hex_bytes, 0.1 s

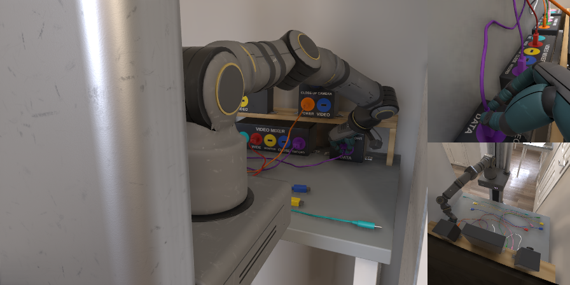R 360 316 980, 36 77 54, -87 7 48, 0, tips 15 29 105, 14 48 106, 6 37 54. Base. Camera 363, -1 28 96, 100 3 0

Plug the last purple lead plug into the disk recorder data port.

7F88017FD800800800FFF80080080080080080080180D7F4800800800
